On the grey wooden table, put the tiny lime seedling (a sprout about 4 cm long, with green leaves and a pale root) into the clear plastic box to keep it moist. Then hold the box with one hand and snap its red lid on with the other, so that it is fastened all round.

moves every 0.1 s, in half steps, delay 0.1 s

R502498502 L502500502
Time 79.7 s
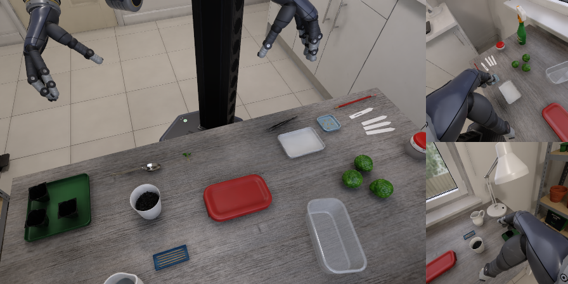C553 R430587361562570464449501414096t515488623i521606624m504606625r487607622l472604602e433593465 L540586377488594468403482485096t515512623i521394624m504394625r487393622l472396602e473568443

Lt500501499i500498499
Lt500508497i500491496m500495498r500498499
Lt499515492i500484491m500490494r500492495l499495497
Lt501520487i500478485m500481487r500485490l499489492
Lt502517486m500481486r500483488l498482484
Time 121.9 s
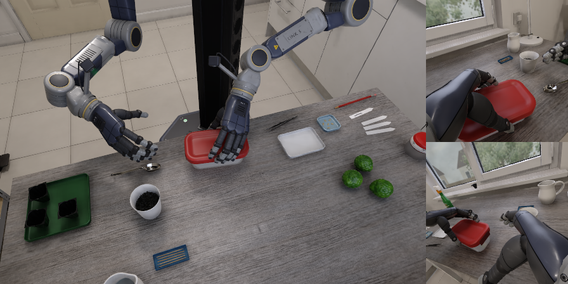C553 R458634363581555521532489406096t515480619i521614620m504614621r488615617l472612596e429618450 L499641360450585483493516599089t517505625i521405626m503397625r487398621l472394601e591590434

L546466467500468500500e497504508
L551486461500462500500e481524517
L553496458500458500500e473536520
L553498456498458498500e468540513
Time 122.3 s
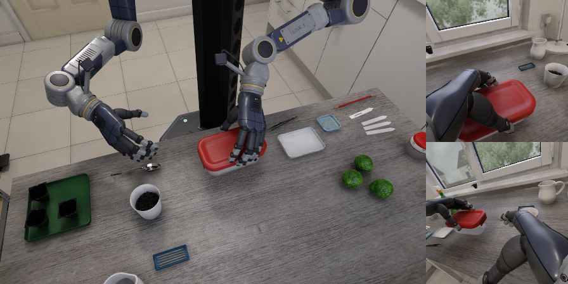C553 R458634363581555521532489406096t515480619i521614620m504614621r488615617l472612596e429618450 L509635353455585473472515595089t517505625i521405626m503397625r487398621l472394601e590590436

L555498456498458498500e465542507
L555498458500458500500e462544500
L555498456500460500500e458546495
L556498454498460500500e453546489
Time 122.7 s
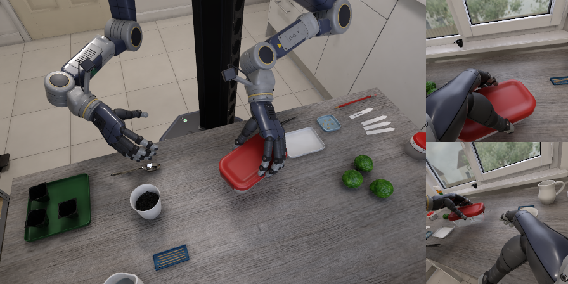C553 R458634363581555521532489406096t515480619i521614620m504614621r488615617l472612596e429618450 L523635341467585459441515579089t517505625i521405626m503397625r487398621l472394601e583599438

L558498454498458498500e446548483
L556498454500458498500e441550479
L556498454500458500500e435548474
L558498454498458500500e430544469
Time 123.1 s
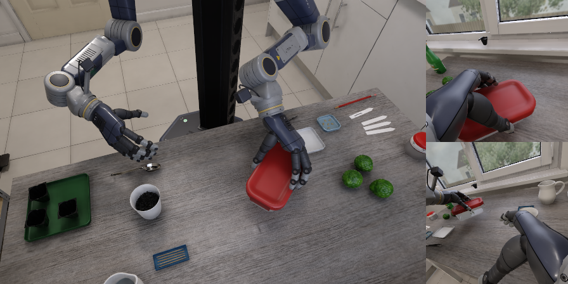C553 R458634363581555521532489406096t515480619i521614620m504614621r488615617l472612596e429618450 L536635330482585451419515557089t517505625i521405626m503397625r487398621l472394601e572609434

L558500454498458498500e429538463
L557504456500460498500e443526449
L557508456500460500500e476508435
L560508455498458500500
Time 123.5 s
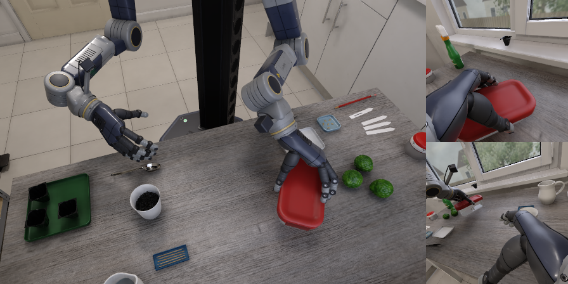C553 R458634363581555521532489406096t515480619i521614620m504614621r488615617l472612596e429618450 L550636320498586448406515529089t517505625i521405626m503397625r487398621l472394601e558617426

L558504454498460498500
L551506457498464498500e523470417
L535516469498474500500e524472439
L519528485498486500500e511484469
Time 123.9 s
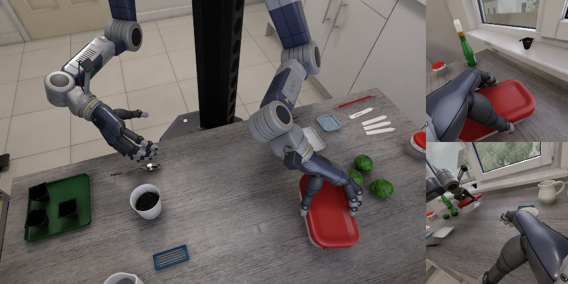C553 R458634363581556521532489406096t515480619i521614620m504614621r488615617l472612596e429618450 L563639310513585449401516501089t517505625i521405626m503397625r487398621l472394601e560613409

L507528497500494500500
L500522502
L499512504
hold
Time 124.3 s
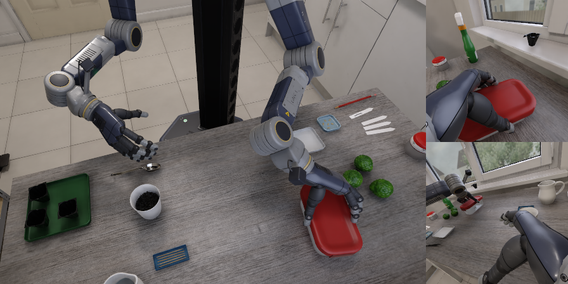C553 R458634363581555521532489406096t515480619i521614620m504614621r488615617l472612596e429618450 L564645309515585450401516497089t517505625i521405626m503397625r487398621l472394601e561612405

Lt498479502
hold
L500498502500500500500
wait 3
Lt498483502i500508501m501508500
L500500502t499493501i500503500m501503500r500501500
L500502502t500501500i500499500m500499500r500499500
